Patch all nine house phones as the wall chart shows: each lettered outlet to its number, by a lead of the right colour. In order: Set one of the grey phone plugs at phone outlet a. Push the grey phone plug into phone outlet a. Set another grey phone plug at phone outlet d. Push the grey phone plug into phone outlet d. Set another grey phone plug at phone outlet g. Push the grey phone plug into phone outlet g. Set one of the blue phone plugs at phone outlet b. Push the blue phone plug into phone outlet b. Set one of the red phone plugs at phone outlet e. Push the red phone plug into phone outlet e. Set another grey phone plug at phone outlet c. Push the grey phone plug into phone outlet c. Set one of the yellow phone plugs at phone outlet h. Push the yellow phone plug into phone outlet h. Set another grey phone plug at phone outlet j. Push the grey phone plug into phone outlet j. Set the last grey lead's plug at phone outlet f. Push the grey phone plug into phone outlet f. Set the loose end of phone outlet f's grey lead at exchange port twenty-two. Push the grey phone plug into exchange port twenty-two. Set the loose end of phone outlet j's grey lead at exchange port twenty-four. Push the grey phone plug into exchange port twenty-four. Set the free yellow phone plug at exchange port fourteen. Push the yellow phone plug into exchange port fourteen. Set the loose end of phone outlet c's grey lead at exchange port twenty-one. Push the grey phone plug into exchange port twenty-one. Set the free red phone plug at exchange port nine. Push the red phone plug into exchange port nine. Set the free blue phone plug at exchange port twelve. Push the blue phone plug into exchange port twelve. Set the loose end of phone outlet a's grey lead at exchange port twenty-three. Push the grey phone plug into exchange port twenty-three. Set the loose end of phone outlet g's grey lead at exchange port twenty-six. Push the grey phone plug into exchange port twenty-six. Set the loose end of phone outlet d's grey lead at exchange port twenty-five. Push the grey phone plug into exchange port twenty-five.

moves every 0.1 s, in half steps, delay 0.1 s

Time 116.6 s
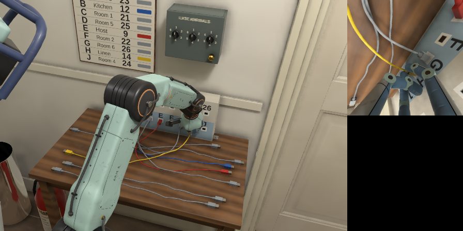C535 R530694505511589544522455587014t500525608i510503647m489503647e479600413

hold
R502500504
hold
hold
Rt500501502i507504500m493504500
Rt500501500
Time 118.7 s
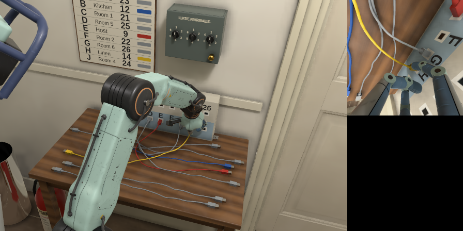C535 R531690501512589544524454586033t500525611i521513646m479512646e477597409

R514484419500546500500
R514498419499548501500
R514506424497550500500
R513506428497552500500
R512506433499550499500
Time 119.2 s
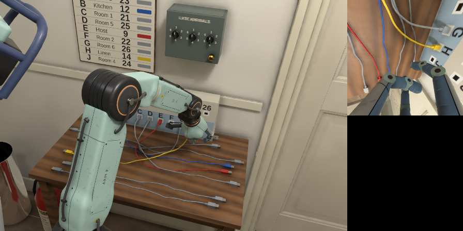C535 R536686479528589536556454569033t500525611i521513646m479512646e470589397

R512508433499550499500
R512508436499550501500
R515506435499552501500
R515506435499552499500
R515508433499552499500
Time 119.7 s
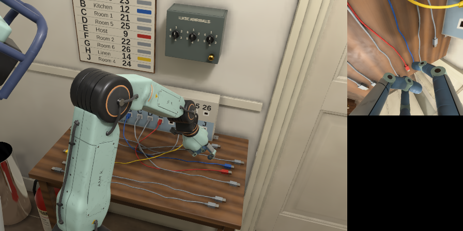C535 R539688461541589519582455536033t500525611i521513646m479512646e466586392

R518510430497552500500
R520514430497550500500
R522520428500548500500
R524524425500544500500
R522524434499532499500
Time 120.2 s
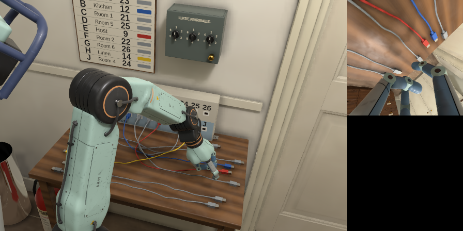C535 R544692441545589498589455494033t500525611i521513646m479512646e466586391

R518524447497520500500
R510514471499510501500
R504506490500504500500
hold
hold
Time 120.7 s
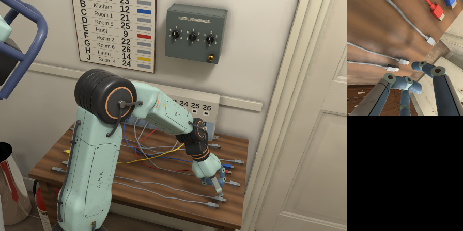C535 R548696429544589490587455479033t500525611i521513646m479512646e468586392

R502524504
R502546507500502500500
R502550507
R500540503
R498522496500500500500
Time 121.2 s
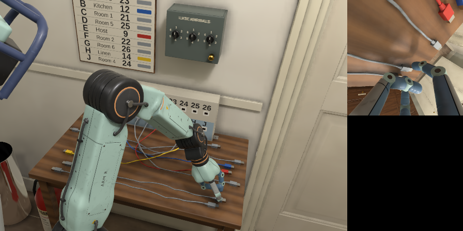C535 R549704430544589489586455478033t500525611i521513646m479512646e472589396

R497506492
hold
hold
hold
Ri494496501m507496501
Ri487492494m513492494
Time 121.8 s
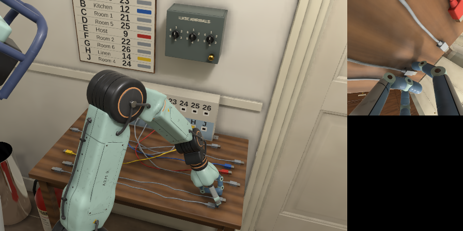C535 R548707429544589489586455478033t500525611i521513646m479512646e473589397

Ri486492493m514492493
Ri487492493m514492493
Ri486494492m514494492
Ri485496492m515497492
Ri485498492
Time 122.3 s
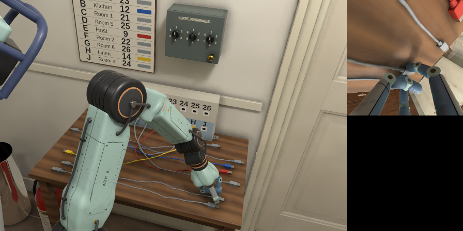C535 R548707429544589489586455478019t500525611i513504643m487503643e473589397

hold
Rt500500499
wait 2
R499474504500494500500
R495448514500484500500
R489440533500470500500
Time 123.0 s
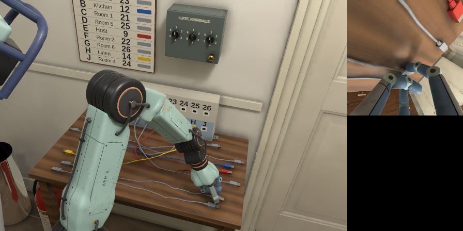C535 R548705430544589490587455480018t500525611i513503643m488503643e472589396

R486448555499458499500
R484464569500452497500
R481482572500450500500
R482492567500448500500
R486496566501448499500
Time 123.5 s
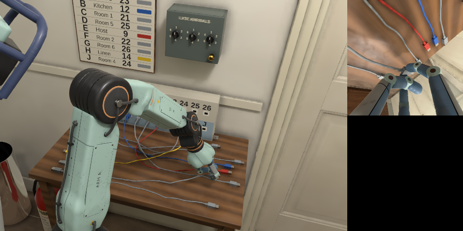C535 R544693445546589506588454514018t500525610i513503643m488503643e466586391

R488498564503448500500
R488498564501448501500
R489496563501448499500
R489498566501448499500
R491498567503448500500
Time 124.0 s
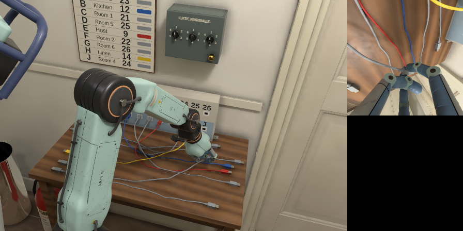C535 R541692463538589527570454554018t500525611i513503643m488503643e468587394

R492498571501448501500
R497498578500446500500
R499502585501448499500
R506506586503454500500
R513508584501460501500
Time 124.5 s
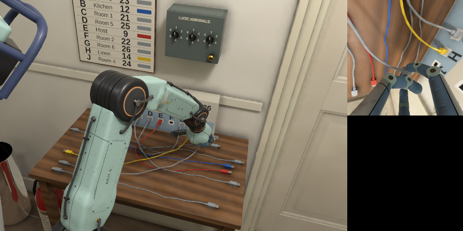C535 R539692484521588542537453580018t500525610i513503643m488503643e475592402

R516510571501474501500
R514510556503488500500
R507504531
R502500510
hold
